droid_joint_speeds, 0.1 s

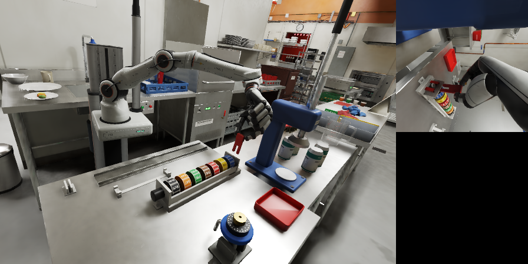R joints -43 51 46 -87 92 1, 743 330 166, 12 -75 -65, 99 16 1, 14, tips 23 42 177, 22 92 178, 10 63 92, -14 60 82, -31 58 74. Torso joints 487. Camera 1182 -205 448, -74 54 -41, 54 83 13

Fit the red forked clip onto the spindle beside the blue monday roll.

[-0.05, -0.19, 0.49, -0.17, -0.18, 0.47, 1.00, 0.000, 0.000, 0.000, 0.000, 0.000, 0.000, 0.000, 0.000, 0.000, 0.000, 0.000, 0.000, 0.000, 0.000, 0.000, 0.000]
